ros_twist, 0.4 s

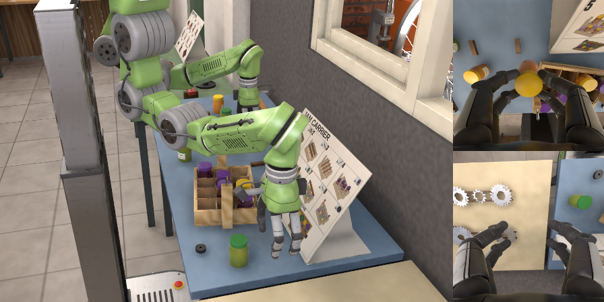R 296 -569 240, 0 0 -100, 0 100 0, 66, tips 18 -41 147, 18 41 147, -18 41 147, -18 -41 147. L 414 68 183, 1 1 -100, -5 -100 -1, 28, tips 19 22 145, 18 -22 145, -18 -20 145, -18 21 145. Base. Camera 31 -1246 841, 20 85 -48, 97 -23 -1

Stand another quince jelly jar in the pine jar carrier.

right_twist: {linear: {x: 0.000, y: 0.000, z: 0.000}, angular: {x: 0.00, y: 0.00, z: 0.00}}
right_gripper: {position: 0.066}
right_thumb: {thumb_x: 0.000, thumb_y: 0.000, thumb_z: 0.000}
right_index: {index_x: 0.000, index_y: 0.000, index_z: 0.000}
right_middle: {middle_x: 0.000, middle_y: 0.000, middle_z: 0.000}
right_ring: {ring_x: 0.000, ring_y: 0.000, ring_z: 0.000}
left_twist: {linear: {x: -0.095, y: -0.153, z: 0.007}, angular: {x: -0.02, y: 0.00, z: -0.25}}
left_gripper: {position: 0.012}
left_thumb: {thumb_x: 0.000, thumb_y: 0.000, thumb_z: 0.000}
left_index: {index_x: 0.000, index_y: 0.000, index_z: 0.000}
left_middle: {middle_x: 0.000, middle_y: 0.000, middle_z: 0.000}
left_ring: {ring_x: 0.000, ring_y: 0.000, ring_z: 0.000}
cmd_vel: {linear: {x: 0.000, y: 0.000}, angular: {z: 0.000}}
